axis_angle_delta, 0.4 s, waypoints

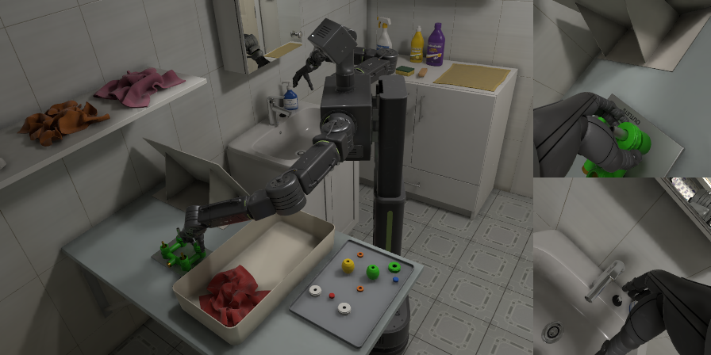R 273 -536 207, 0 0 -100, 90 -43 0, 81, tips 13 -10 103, 18 89 104, 3 90 105, -11 90 102, -24 88 86. L 530 428 55, -3 2 -100, -70 72 4, 36, tips 14 -15 105, 20 -64 106, 5 -63 106, -9 -36 47, -18 -35 43. Base. Camera -5 1449 1038, 21 -81 -55, -98 -18 -11

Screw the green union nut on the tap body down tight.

right position: 0.0 0.0 0.0; rotation: 0.21 -0.98 0.01 0.1; thumb: 0.0 0.0 0.0
left position: 0.0 -0.2 0.2; rotation: 0.00 -0.03 1.00 48.3; gripper: 4.2; thumb: -0.1 0.3 0.0; index: 0.0 -0.2 0.0; middle: 0.0 -0.4 0.0; ring: 0.0 0.2 0.6; little: 0.0 0.1 0.5
base: 0.0 0.0 0.0
